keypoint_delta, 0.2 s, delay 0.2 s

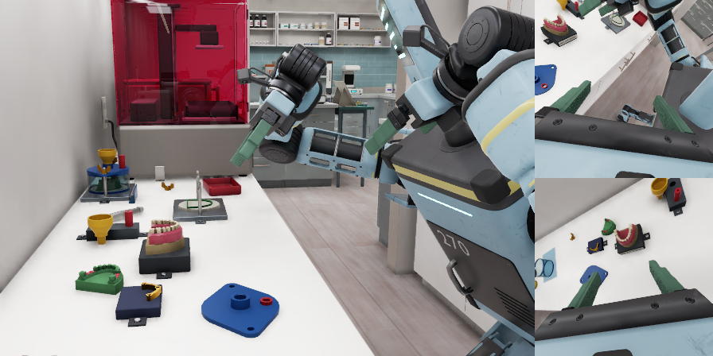R -46 150 929, -54 75 -37, -21 30 93, 85. L 203 93 781, -35 62 70, 80 -19 57, 110. Base. Camera 334, 0 20 98, 100 0 0

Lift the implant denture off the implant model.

R448551429453505541466461553 L500500500 B500500500
